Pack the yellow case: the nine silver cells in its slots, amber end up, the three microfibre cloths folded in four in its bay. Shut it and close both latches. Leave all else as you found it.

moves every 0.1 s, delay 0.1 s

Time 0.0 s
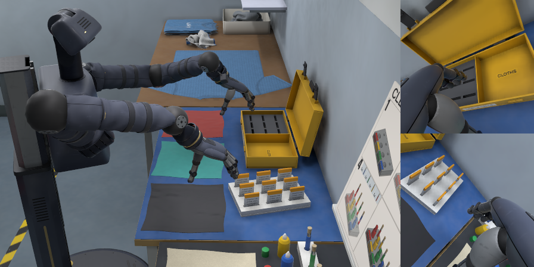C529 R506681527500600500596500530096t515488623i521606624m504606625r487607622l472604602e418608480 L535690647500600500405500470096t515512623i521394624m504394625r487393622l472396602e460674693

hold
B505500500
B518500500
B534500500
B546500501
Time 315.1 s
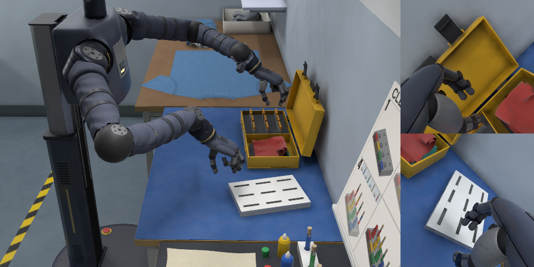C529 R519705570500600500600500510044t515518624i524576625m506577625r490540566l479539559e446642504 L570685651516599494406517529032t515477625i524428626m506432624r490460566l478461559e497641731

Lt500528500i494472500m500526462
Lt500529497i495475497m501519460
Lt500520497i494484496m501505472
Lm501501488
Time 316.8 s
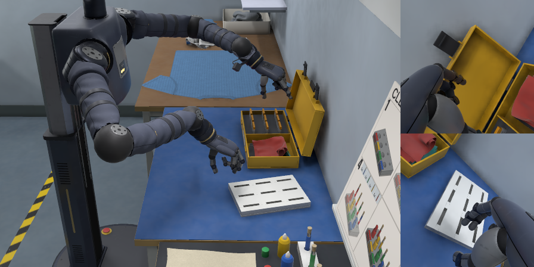C529 R519705570500600500600500510044t515518624i524576625m506577625r490540566l479539559e446642504 L573679654528596507418520554061t515504624i515401626m506457574r490460566l478461559e498635733

L504489504510512495500
L505490504509512495500
L506490504509512494500
L506491504509512494500
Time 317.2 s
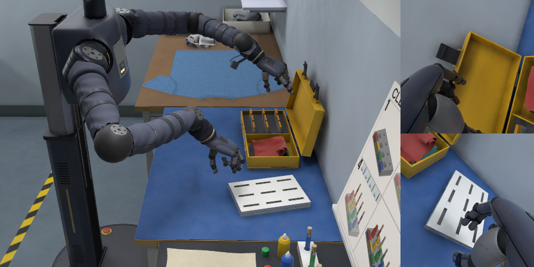C529 R519705570500600500600500510044t515518624i524576625m506577625r490540566l479539559e446642504 L576674656538591514432518571061t515505624i515401626m506457575r490460566l478461559e498631734

L506491504509512494500
L507491504508512494500
L508492504508513494500e499489503
L509493504508513494500e500488502
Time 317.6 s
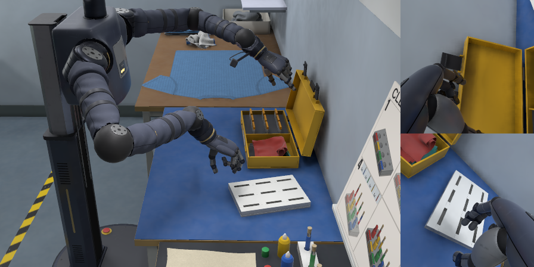C529 R519705570500600500600500510044t515518624i524576625m506577625r490540566l479539559e446642504 L579670657550585518447514584061t515505624i515401626m506457575r490460566l478461559e498627735

L510494504508513494500
L511495503507513493500
L513496503506513493500
L515499504506513493500
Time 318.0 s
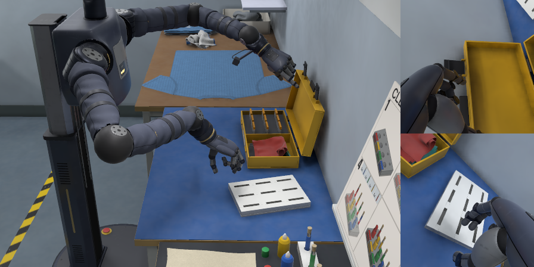C529 R519705570500600500600500510044t515518624i524576625m506577625r490540566l479539559e446642504 L584667658562577516466508594061t515505624i515401626m506457575r490460566l478461559e498624735

L517499503505513493500
L518500503504514492500
L518501503504514492500
L517502503504512493500
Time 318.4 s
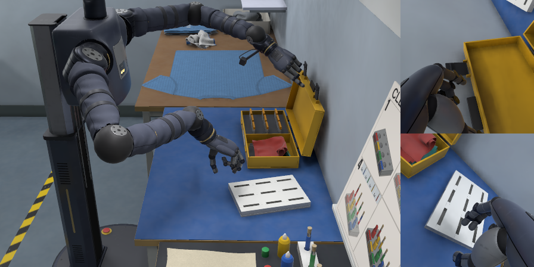C529 R519705570500600500600500510044t515518624i524576625m506577625r490540566l479539559e446642504 L592667659572569507486504599061t515505624i515401626m506457575r490460566l478461559e499624734

L515501503503511493500
L512500502503509494500
L509501501502506496500
L504500500501503498500e500502498
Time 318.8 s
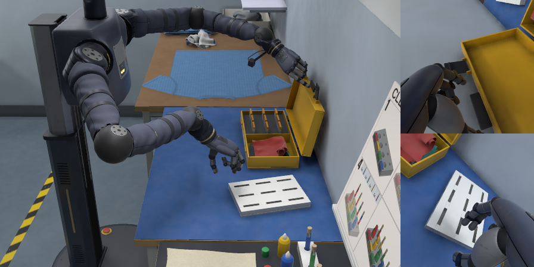C529 R519705570500600500600500510044t515518624i524576625m506577625r490540566l479539559e446642504 L599667660578562499501501600061t515505624i515401626m506457575r490460566l478461559e500628731

Le501498499
hold
hold
L502501500
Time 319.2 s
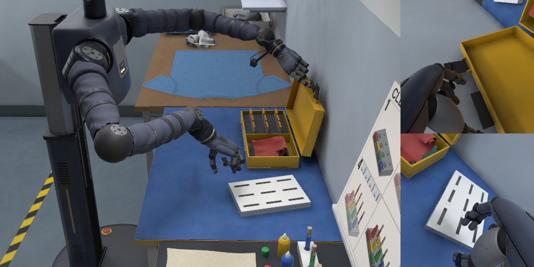C529 R519705570500600500600500510044t515518624i524576625m506577625r490540566l479539559e446642504 L599667660579561498502500600061t515505624i515401626m506457575r490460566l478461559e500628731

L504503501
L505504500
L506505500
L508506500
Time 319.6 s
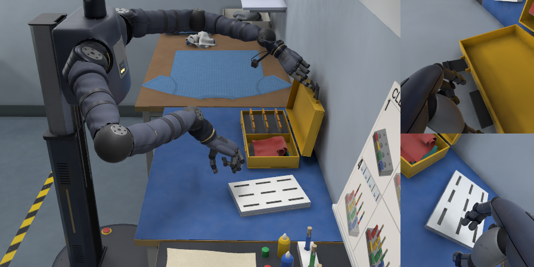C529 R519705570500600500600500510044t515518624i524576625m506577625r490540566l479539559e446642504 L601668660579561498502500600061t515505624i515401626m506457575r490460566l478461559e501630729

L509507500
L508507499
L506506500
L505504500
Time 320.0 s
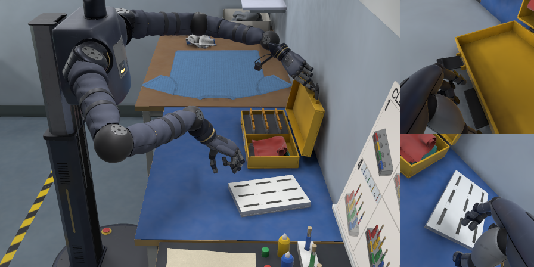C529 R519705570500600500600500510044t515518624i524576625m506577625r490540566l479539559e446642504 L605671659579561498502500600061t515505624i515401626m506457575r490460566l478461559e502633726

L504503500
hold
hold
hold
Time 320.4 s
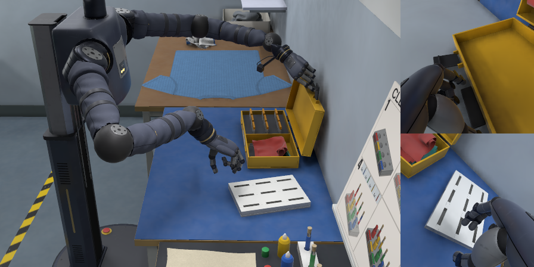C529 R519705570500600500600500510044t515518624i524576625m506577625r490540566l479539559e446642504 L606672659579561498502500600060t515504624i515402626m506457575r490460566l478461559e503633724

Lt500494500i500504499
hold
Lt500494500
Lt500494500i500505500
Lt500494500i500507500
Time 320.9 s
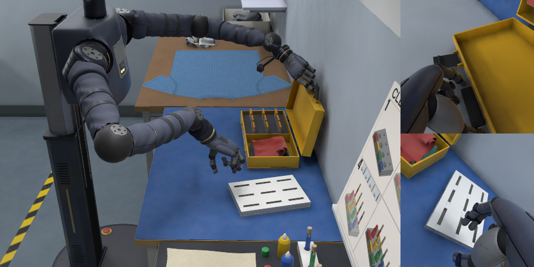C529 R519705570500600500600500510044t515518624i524576625m506577625r490540566l479539559e446642504 L606672659579561498502500600051t515497624i515406625m506457575r490460566l478461559e503633724

Lt500494500i500507500
Lt499500500i500506500
Lt500501500i500507500
Lt500492500i500508500m500500499
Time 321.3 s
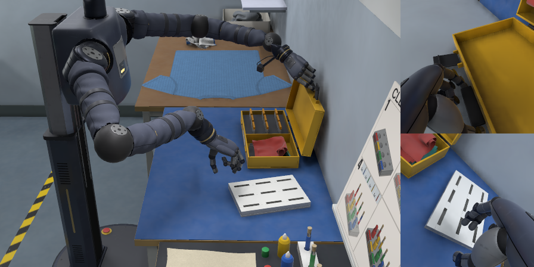C529 R519705570500600500600500510044t515518624i524576625m506577625r490540566l479539559e446642504 L606672659579561498502500600046t515496624i515414625m506457575r490460566l478461559e503633724

Lt501482500i501515500m500500497r500500497l501500498
Lt501475498i501520498
Lm500500497r500500497l501499497
Li501521498m500500497r500500497
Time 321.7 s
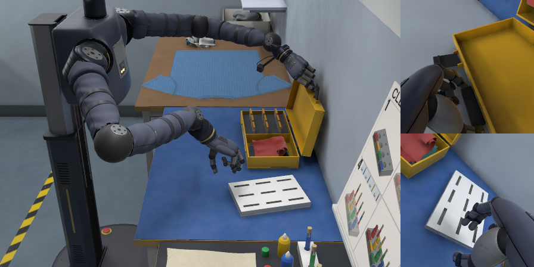C529 R519705570500600500600500510044t515518624i524576625m506577625r490540566l479539559e446642504 L606672659579561498502500600043t515493624i515414625m506457570r490460562l479460556e503633724

Lm500500497l500500498
Lm500500497r500500497l500500498
hold
Lm500500497r500499497l500499498
L498499499
L496499499m500500497r500499498l500499498
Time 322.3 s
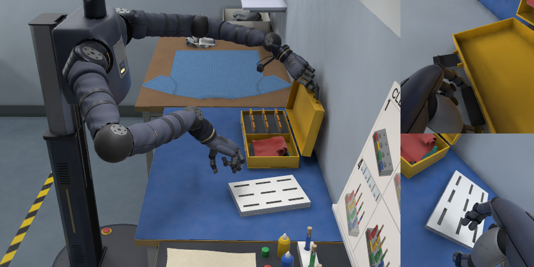C529 R519705570500600500600500510044t515518624i524576625m506577625r490540566l479539559e446642504 L605672659579561498502500600043t515494624i515415625m506457566r490459558l478459553e503633725

L492497500
L489496500m500499498r500499498l500499498
L486496499
L484496499e494489513
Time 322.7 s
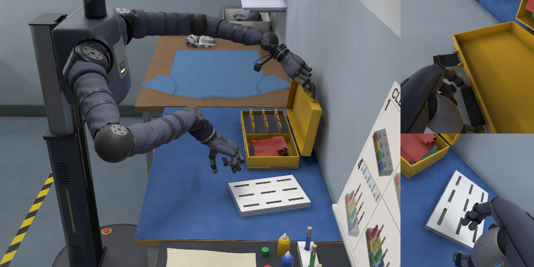C529 R519705570500600500600500510044t515518624i524576625m506577625r490540566l479539559e446642504 L602671659579561498502500600044t515493624i515414625m506456564r490458556l478458551e501632729

L482496499m500499499r499499499
L482497499
L482498499
L482498499500501501500
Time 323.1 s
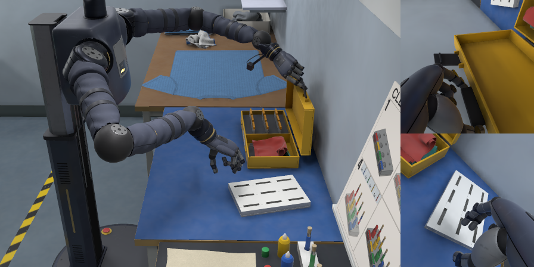C529 R519705570500600500600500510044t515518624i524576625m506577625r490540566l479539559e446642504 L593670660579561498502500600044t515494624i514415625m506455563r490458556l478458551e498627734

L482499499
L483499499
L483500499
L482501499
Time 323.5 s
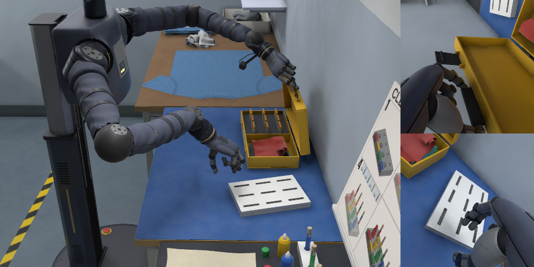C529 R519705570500600500600500510044t515518624i524576625m506577625r490540566l479539559e446642504 L587670660579562497503500600044t515494624i514415625m506455563r490458556l478458551e495626739

L482501499e493495509
L482502499
L483503499
L483504499
